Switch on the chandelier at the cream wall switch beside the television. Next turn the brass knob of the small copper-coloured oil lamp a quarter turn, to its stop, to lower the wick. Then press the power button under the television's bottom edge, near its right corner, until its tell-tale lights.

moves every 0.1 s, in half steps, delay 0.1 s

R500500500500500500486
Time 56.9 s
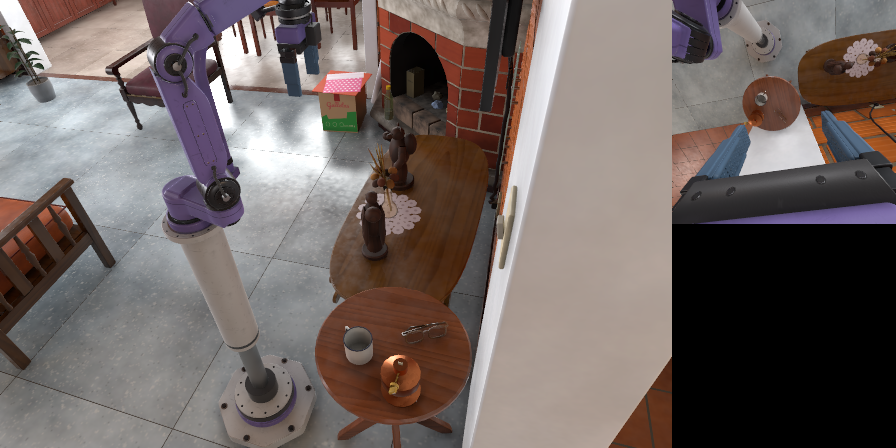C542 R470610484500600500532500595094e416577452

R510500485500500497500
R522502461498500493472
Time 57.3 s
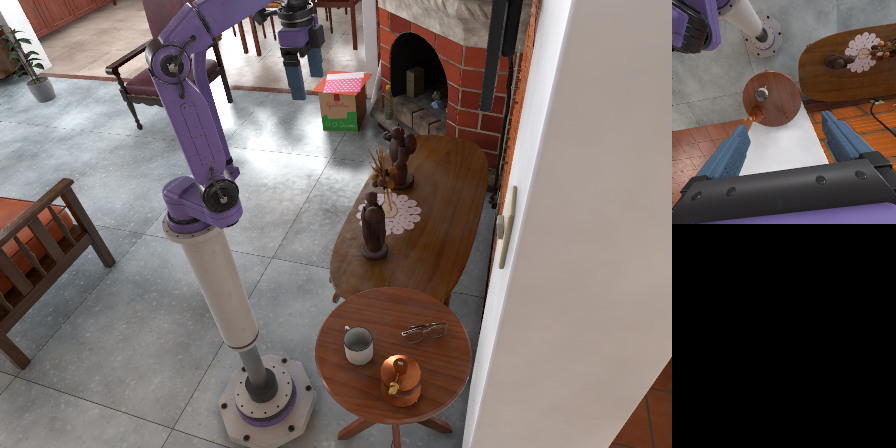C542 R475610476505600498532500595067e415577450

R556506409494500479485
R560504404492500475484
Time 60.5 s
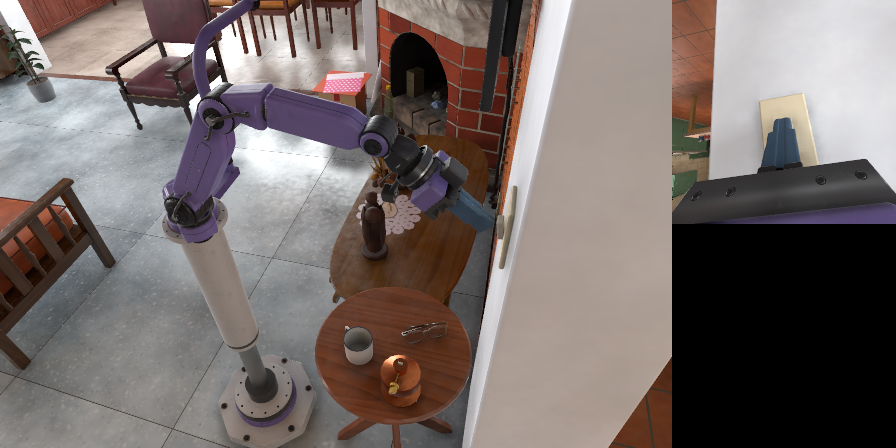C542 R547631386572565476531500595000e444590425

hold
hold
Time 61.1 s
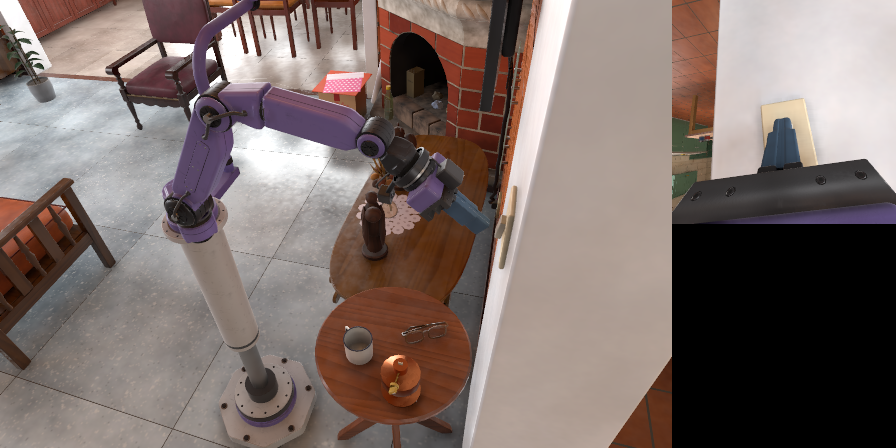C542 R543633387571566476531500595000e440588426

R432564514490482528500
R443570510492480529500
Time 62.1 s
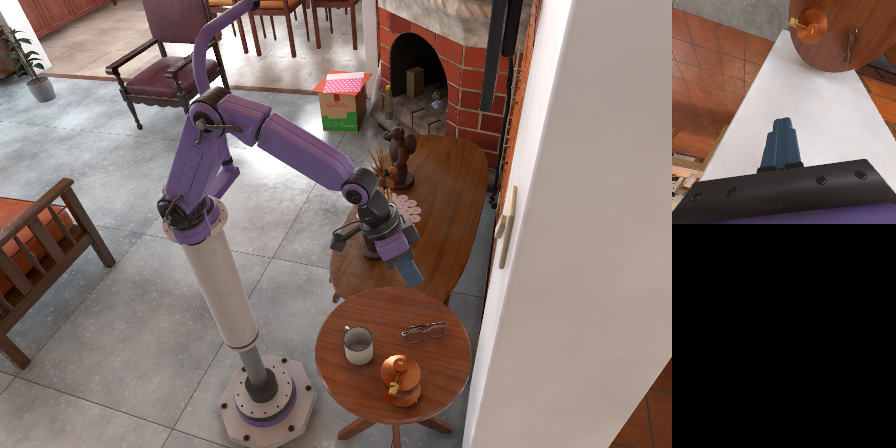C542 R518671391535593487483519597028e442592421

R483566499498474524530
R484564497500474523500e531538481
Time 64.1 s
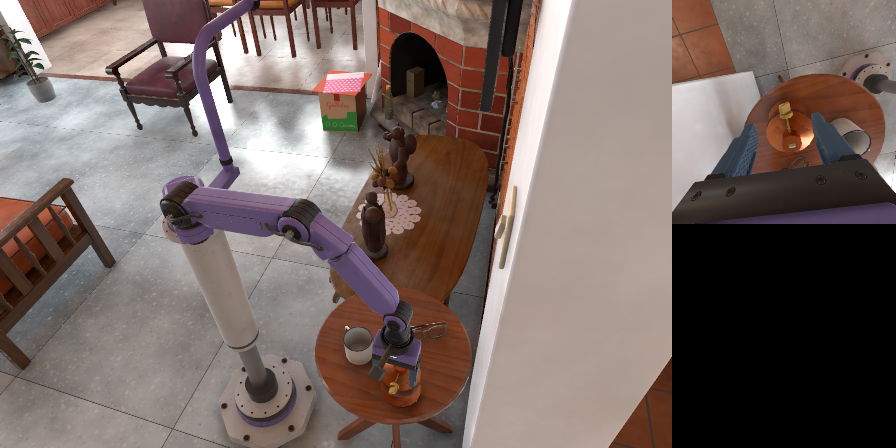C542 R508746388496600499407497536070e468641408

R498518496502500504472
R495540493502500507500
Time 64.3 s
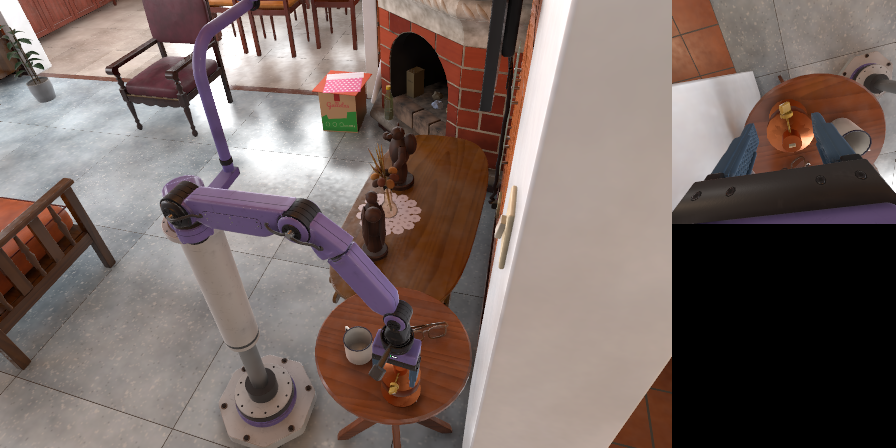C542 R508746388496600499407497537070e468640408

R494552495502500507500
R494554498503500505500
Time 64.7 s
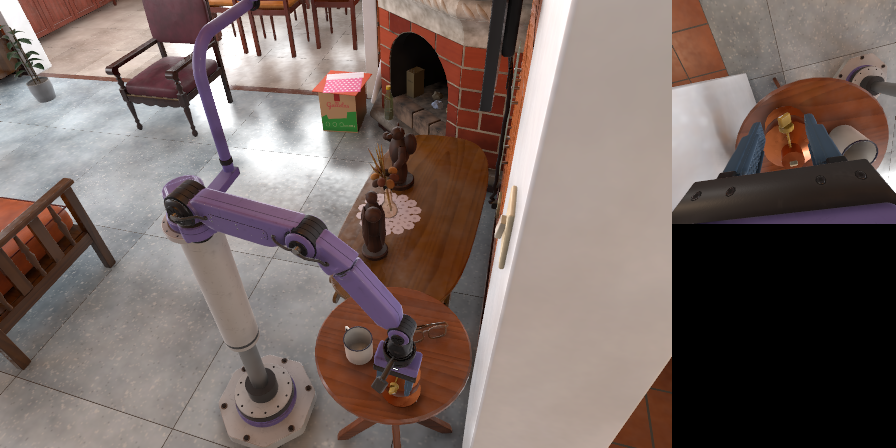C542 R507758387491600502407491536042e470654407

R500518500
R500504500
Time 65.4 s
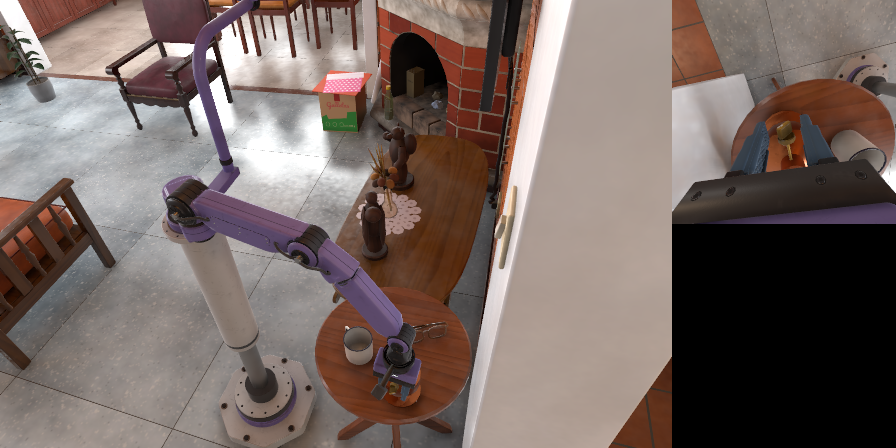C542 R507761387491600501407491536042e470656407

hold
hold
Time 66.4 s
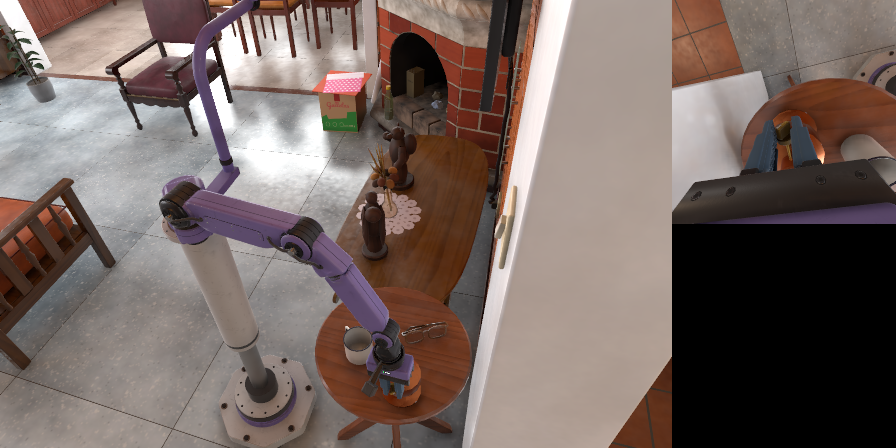C542 R507761386511599493408513536022e466648407

R501500498488500467500
R501500498487500469500e498490496
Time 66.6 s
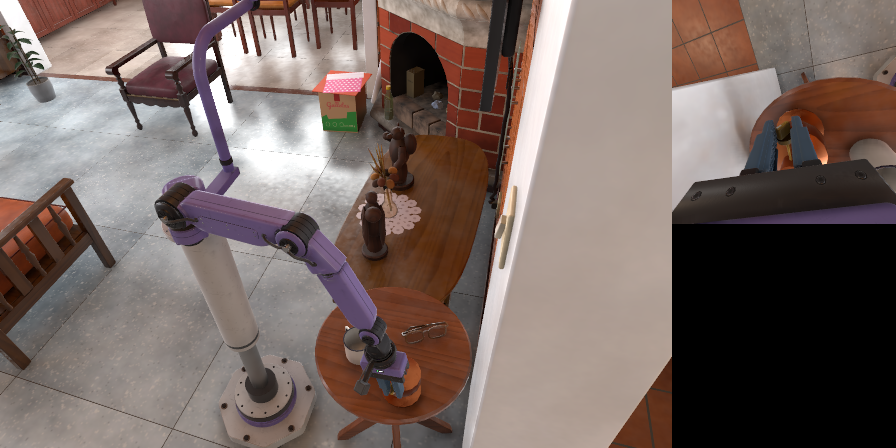C542 R507761386524596488410527535022e464647407

R501500498487500469500e509494495
R503500500488500467500e507504495
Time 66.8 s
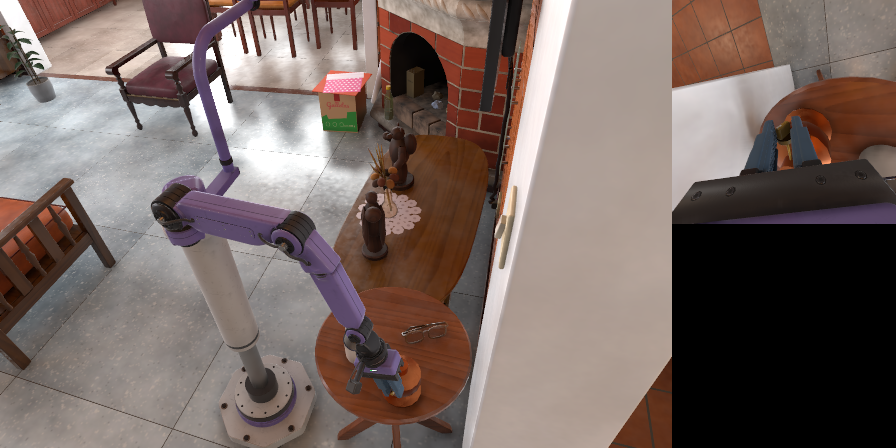C542 R508761386533593484413536534022e465646407

R503500500488500467500e502516494
R503498500487498469500e500524497
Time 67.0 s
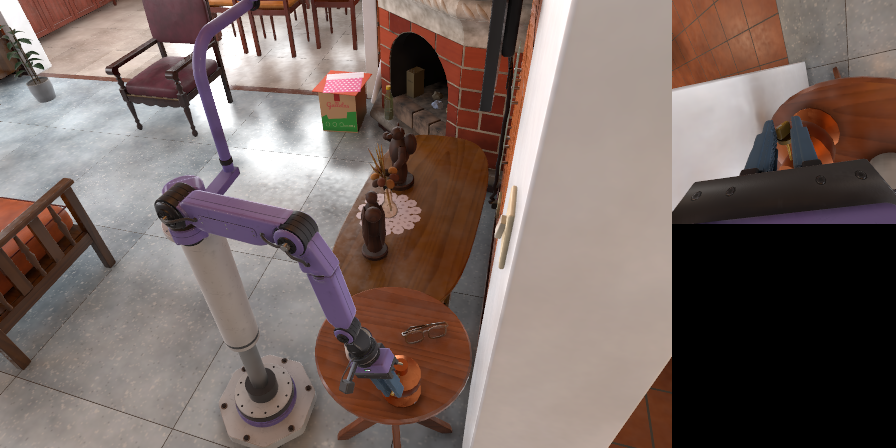C542 R508761386548585479421552532022e465647406

R503498500487498469500e500530497
R503498500487500469500e501538496
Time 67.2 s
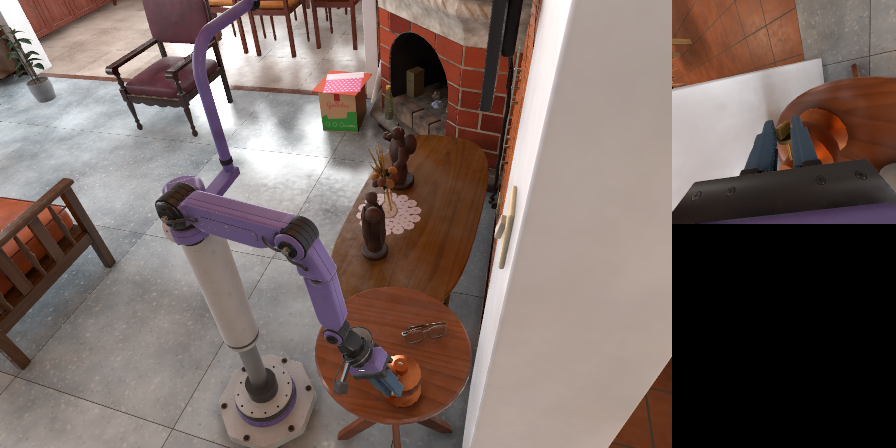C542 R508761386558577475428563528022e465651405

R503498500487500469500
R503498500488500467500
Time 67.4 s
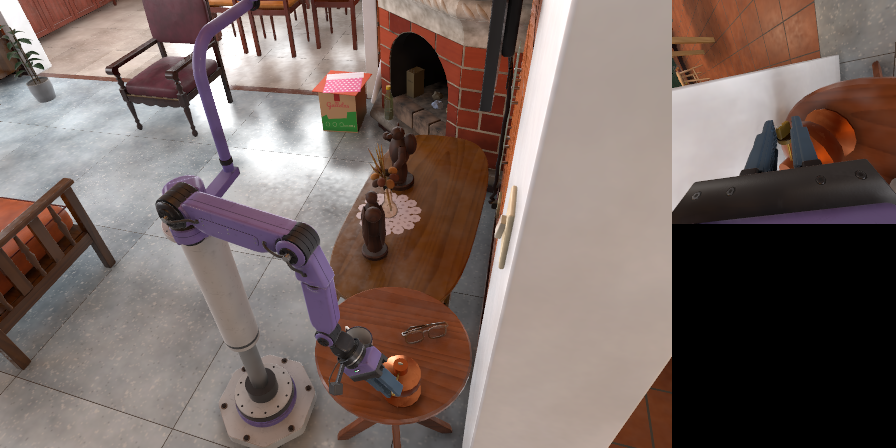C542 R508761386567568471437573525022e465656405

R503498500488498467500
R503498500487498469500e495556496
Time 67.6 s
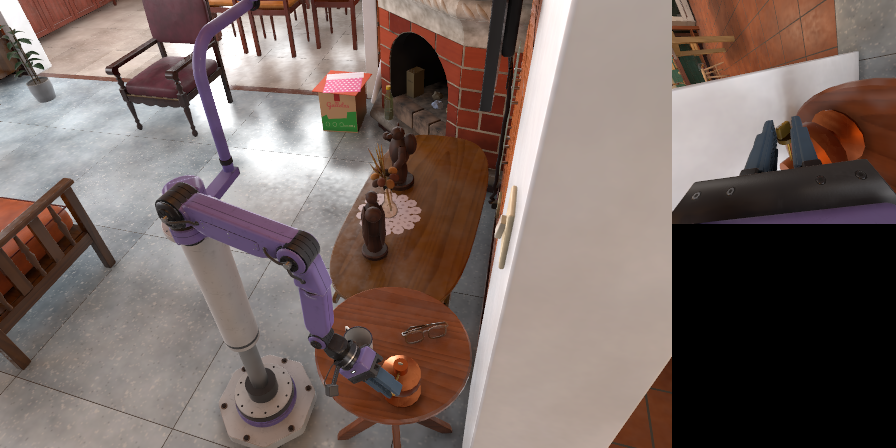C542 R508760386575557468447582521022e464662405

R503498500487500469500
R503498500487500466500
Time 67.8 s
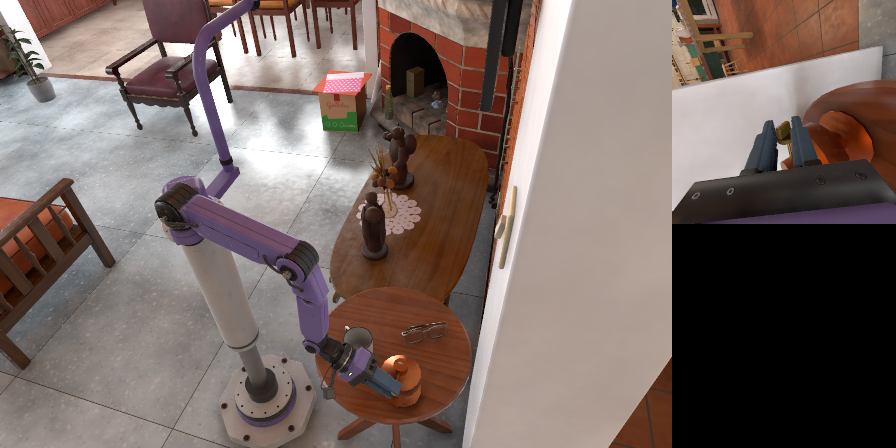C542 R509760386582546465457589517022e463668405

R502496501487500466500
R500496500487500469500
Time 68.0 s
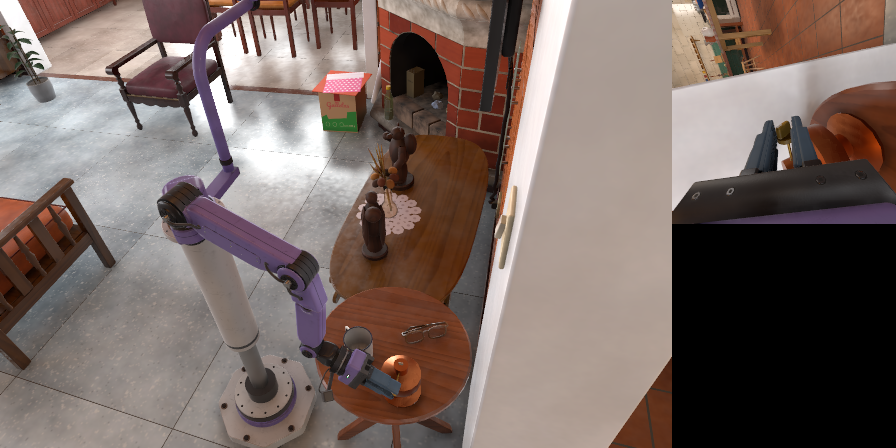C542 R509760386587532463470595512022e461676406

R500498500487498471500
R500498500489500473500
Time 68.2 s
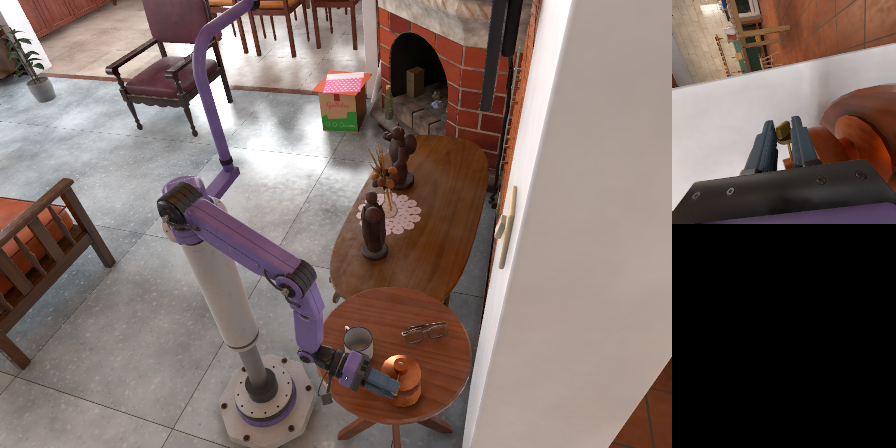C542 R509760386590522462479597509022e460679406

R500498500491500477500
R500498500493498484500
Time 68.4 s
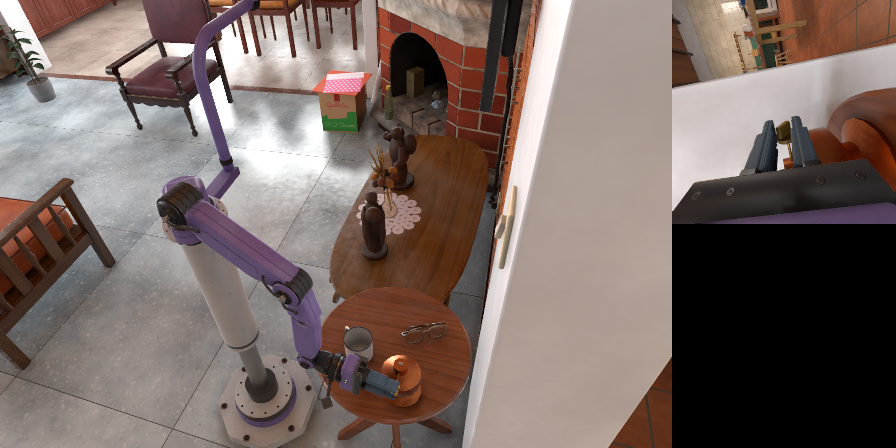C542 R509759386592508461492600503022e456688408

R500498500496500492500
hold
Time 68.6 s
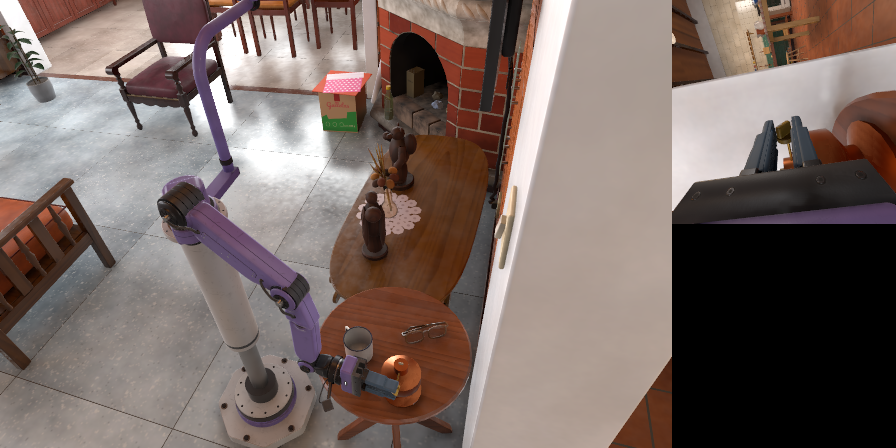C542 R509759386592503462497600501022e455690409

hold
R500498500500500500518
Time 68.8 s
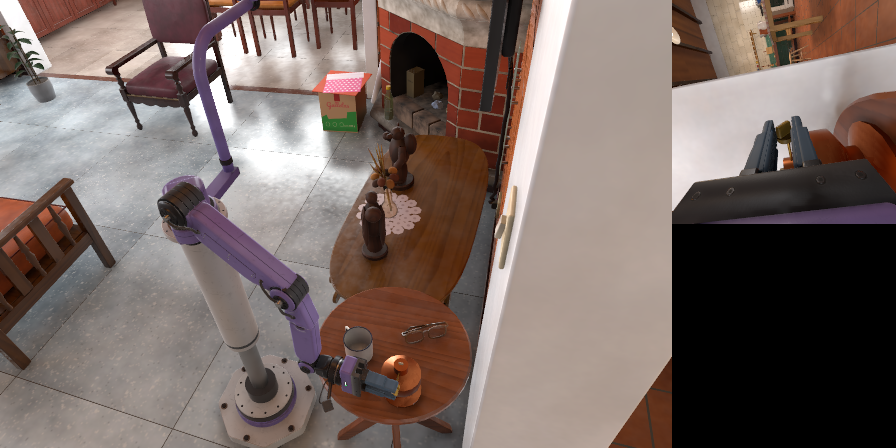C542 R509759386592503461497600501022e455690409

hold
hold
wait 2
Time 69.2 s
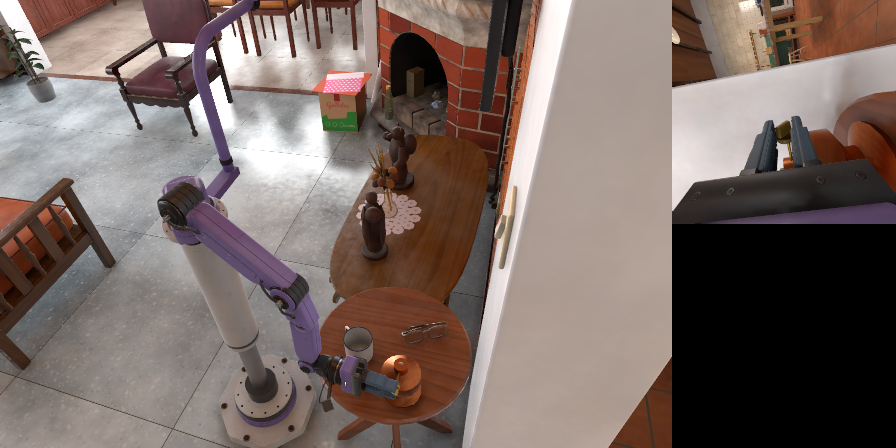C542 R509759386592502461498600501040e455690409

hold
R496502502
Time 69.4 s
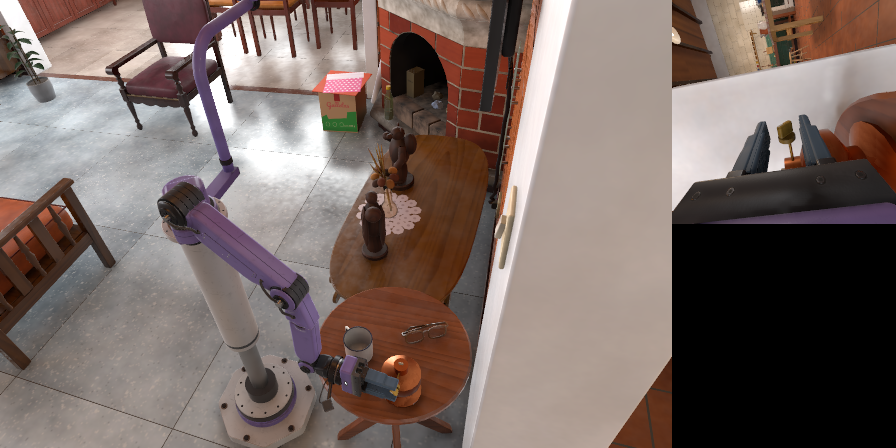C542 R509759386592503461498600501040e455690409

R477496509
R456488519
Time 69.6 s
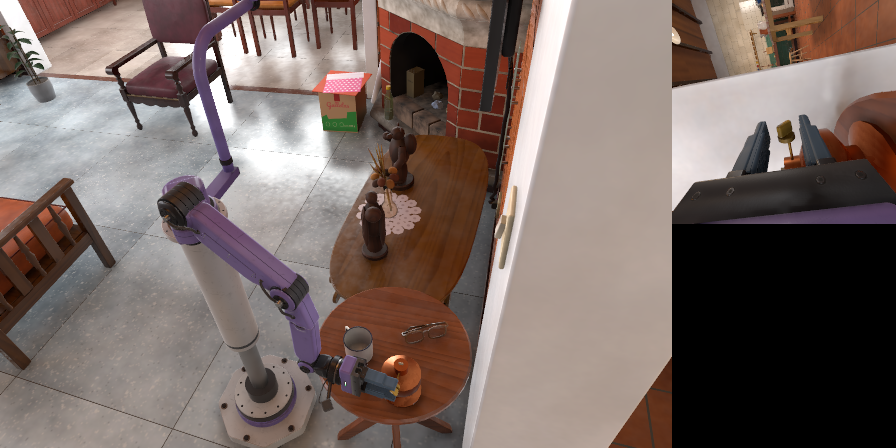C542 R507759387592503461498600501040e455690409

R453464523500500503500
R461438525503498505500
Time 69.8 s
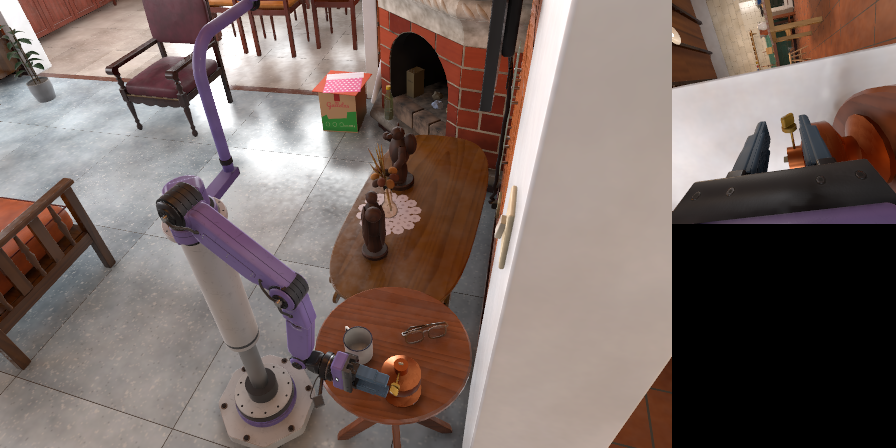C542 R501755389592504461496600501040e456686408

R481420526502498507500
R503408528502500507500
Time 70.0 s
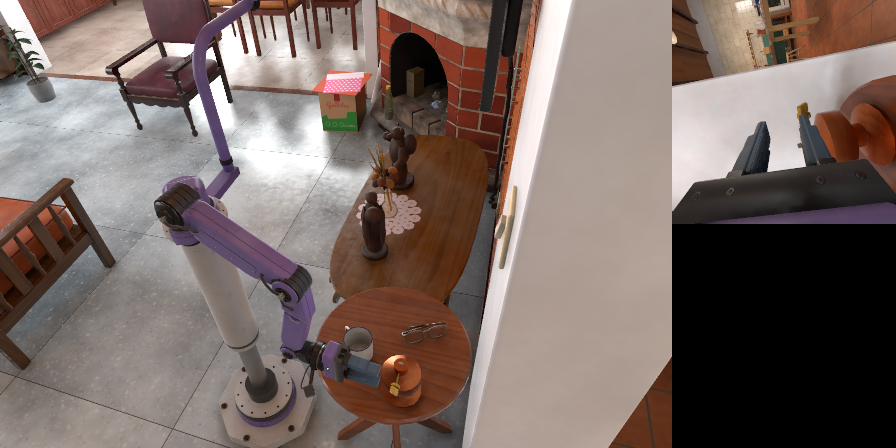C542 R498749391592507462494600503040e458682407

R519404534502498507500
R529406537502496507500
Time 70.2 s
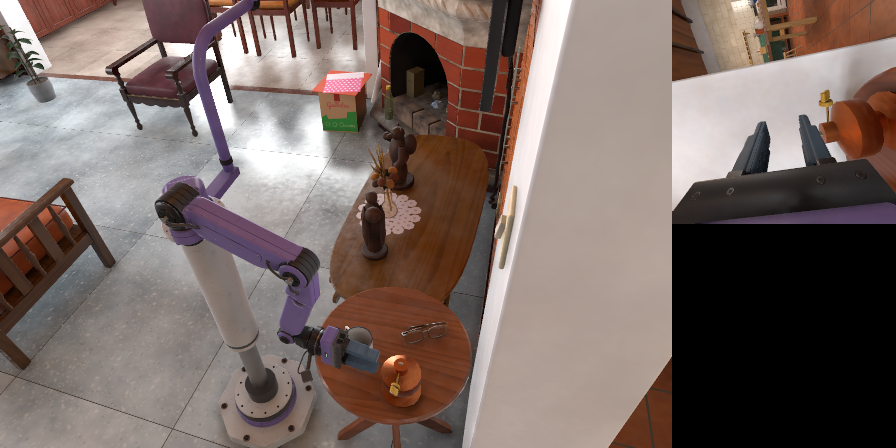C542 R500736396592511462490599504040e466665409

R537410543503496505500
R542412547502496504460
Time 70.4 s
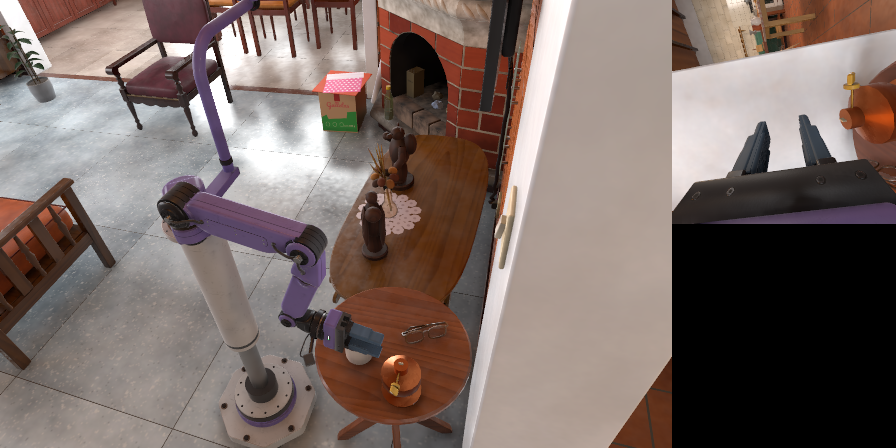C542 R504726400592514464487599505040e471654414

R545416552500496503500
R547422556502494501500
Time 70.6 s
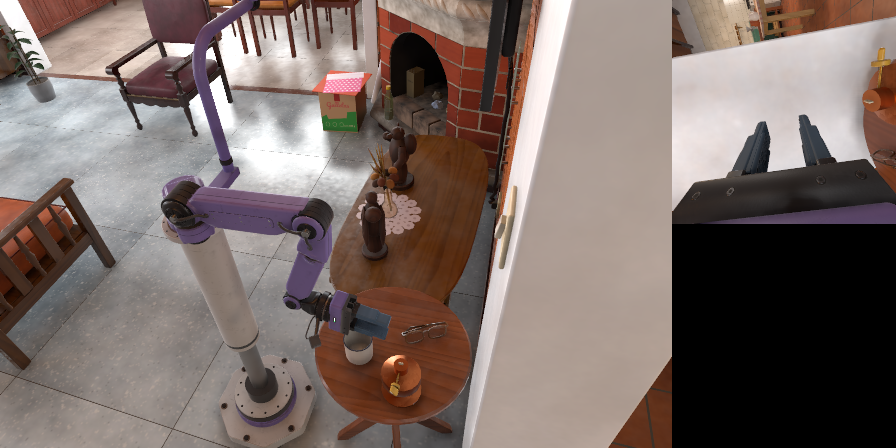C542 R507718404592515465486599505040e472648417

R548424562502494501500
R546428563500494500500
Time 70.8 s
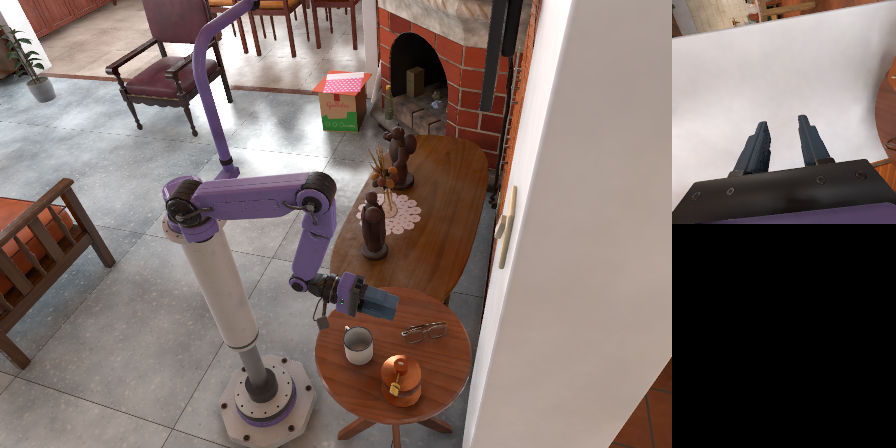C542 R514708413593516468484599505007e476633429

R549432566500494500500
R551436570498494499500
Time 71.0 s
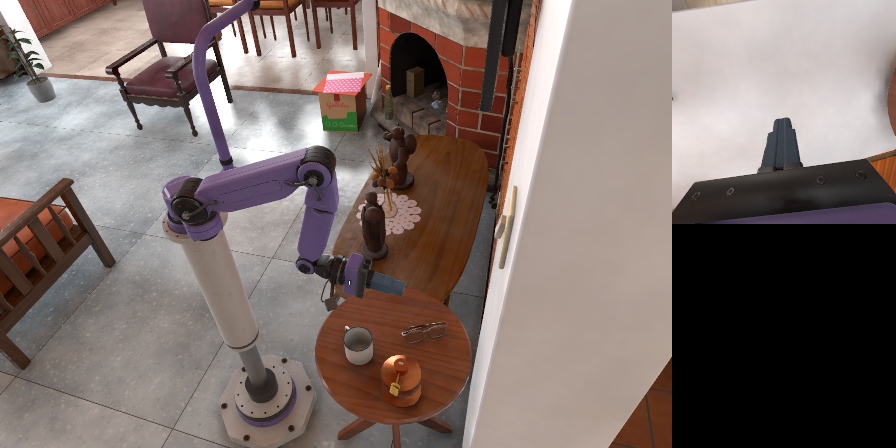C542 R519700420594517470484599505000e476624436

R552438573496494492500
R550438574497494485500
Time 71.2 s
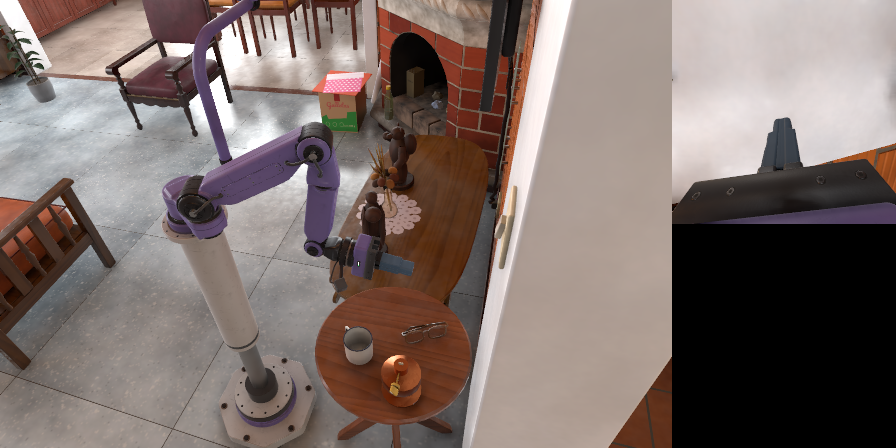C542 R523695426595515471485599504000e476620441

R552440576495494481500
R551442577493494477500
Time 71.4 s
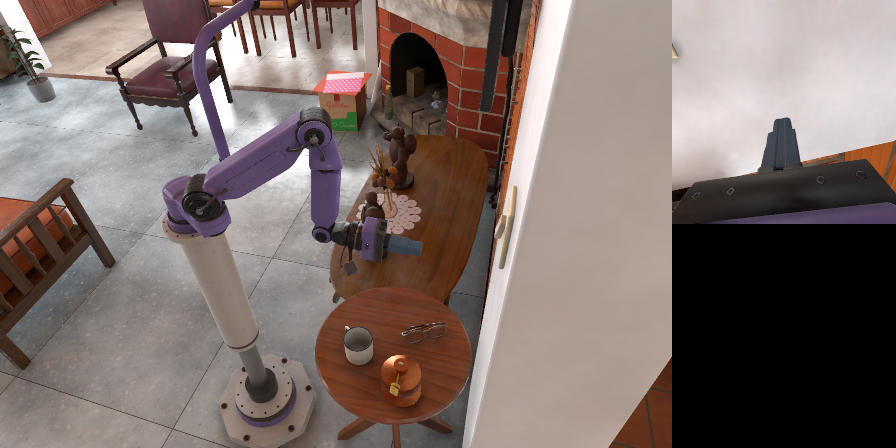C542 R529688435596509474492600502000e476616448

R551444580493494474500
R551444580494494472500
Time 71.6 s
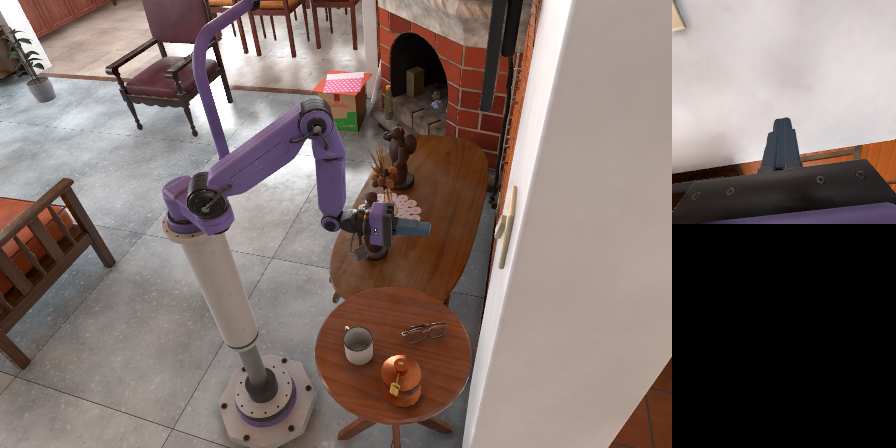C542 R535682444597499476501600500000e476615455

R550446582493494471500
R550448582494494469500
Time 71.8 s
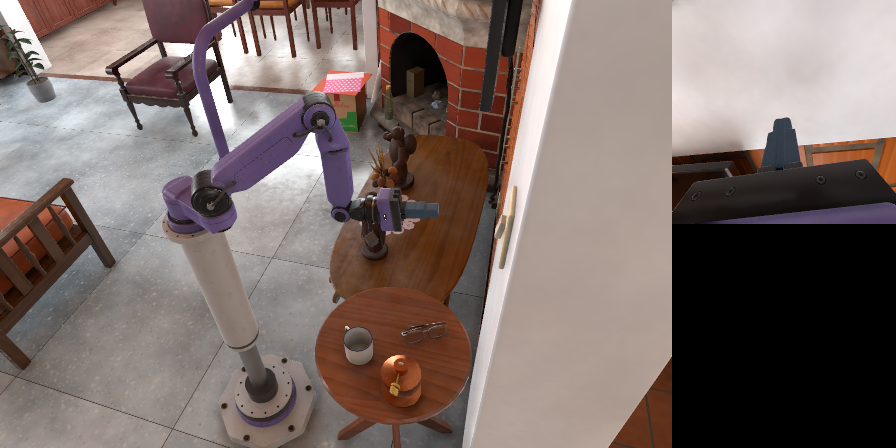C542 R541675453597488478512599497000e477615462

R550450582494494469500
R550448582494496469500
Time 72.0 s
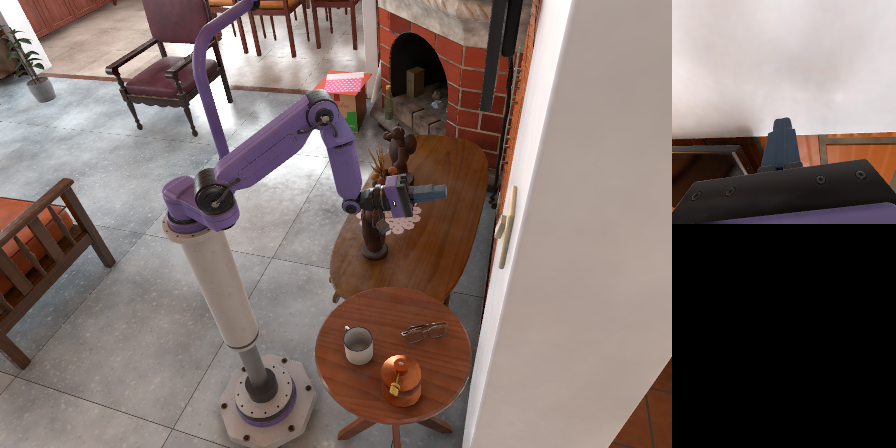C542 R548668464594473481527596495000e479618470

R550448582494496472500e504522539
R549450579495496478500
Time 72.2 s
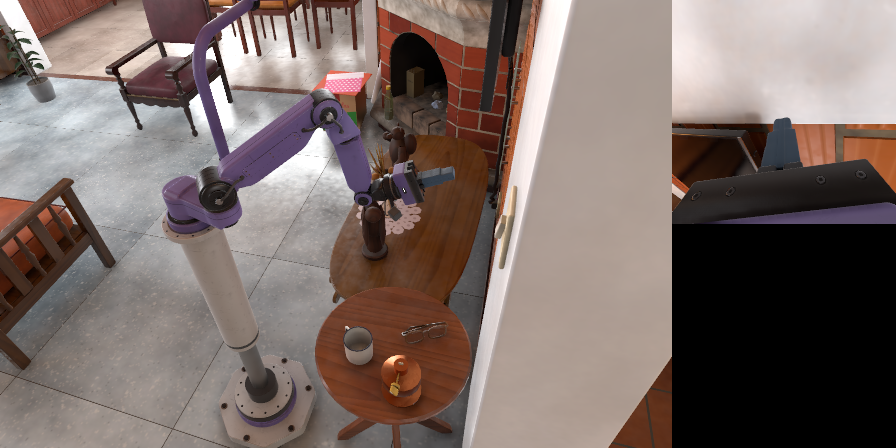C542 R554662474591462483537593493000e480620475

R549452573495496483500
R545452568499496486500
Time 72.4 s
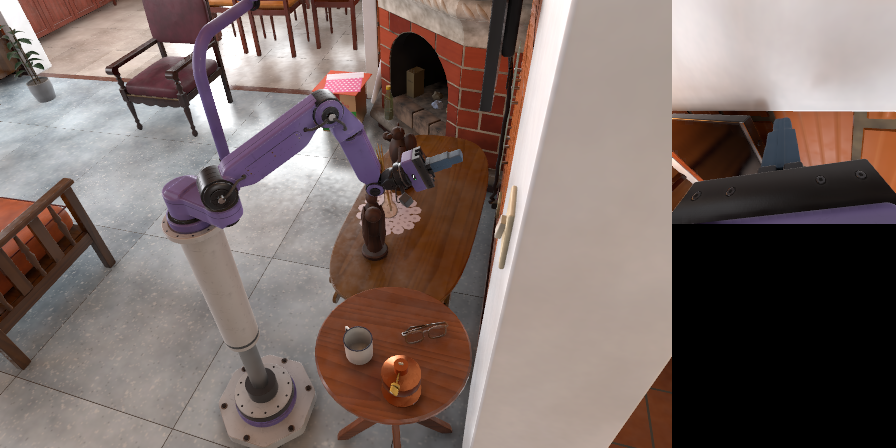C542 R559657482588455485544590492000e480622479

R538456552499496489500
R529466537498496493500
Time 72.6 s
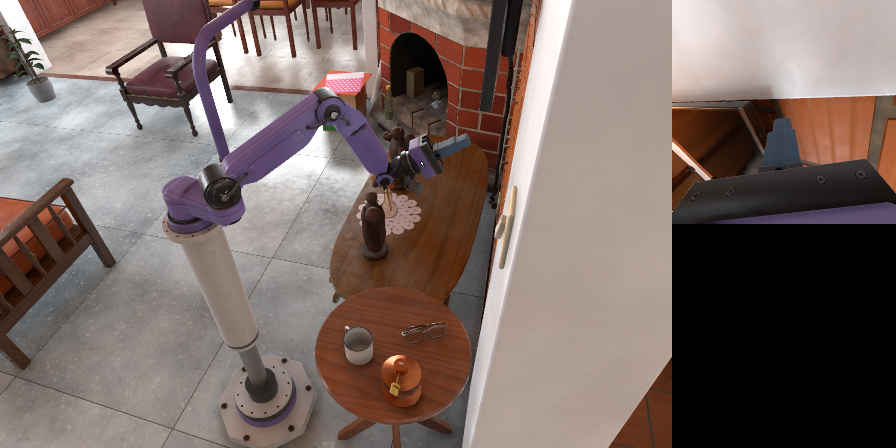C542 R563651488586451486548587493000e481622482

R518480520
hold
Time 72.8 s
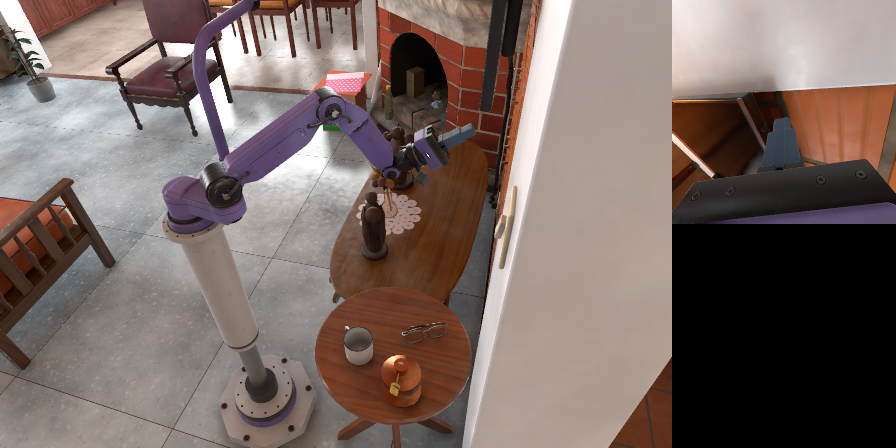C542 R565649491586450487549587493000e481622482

hold
hold
